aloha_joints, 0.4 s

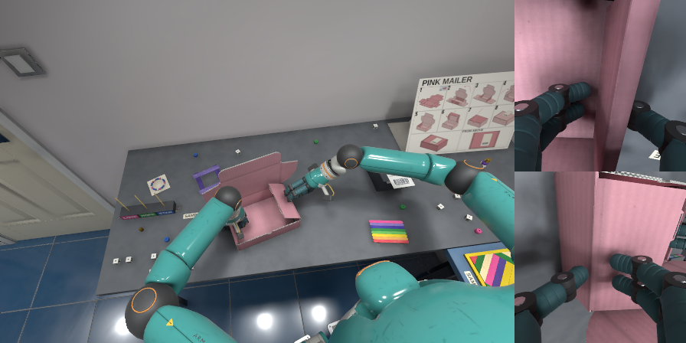R joints 65 39 -56 91 85 -54 -41, 501 27 89, 12 66 -74, -12 75 65, 21, tips 0 -20 145, 12 17 145, -12 19 146. L joints 70 57 -71 92 73 -76 -36, 504 252 21, 10 6 -99, -5 100 5, 23, tips 0 21 145, 12 -17 146, -12 -22 147. Torso joints 479. Base. Camera 146 251 848, 54 -16 -83, -36 -93 -5
[1.224, 1.003, -1.241, 1.609, 1.276, -1.330, -0.632, 0.18, 0.000, 0.021, 0.145, 0.012, -0.017, 0.146, -0.012, -0.022, 0.147, 1.134, 0.687, -0.983, 1.589, 1.475, -0.941, -0.715, 0.17, 0.000, -0.020, 0.145, 0.012, 0.017, 0.145, -0.012, 0.019, 0.146, 0.479, 0.000, 0.000, 0.000]

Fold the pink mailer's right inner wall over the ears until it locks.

[1.217, 0.993, -1.248, 1.601, 1.260, -1.316, -0.627, 0.30, 0.000, 0.021, 0.145, 0.012, -0.048, 0.151, -0.012, -0.020, 0.147, 1.158, 0.674, -1.003, 1.588, 1.437, -0.956, -0.670, 0.18, 0.000, -0.020, 0.145, 0.012, 0.021, 0.147, -0.012, 0.019, 0.146, 0.478, 0.000, 0.000, 0.000]
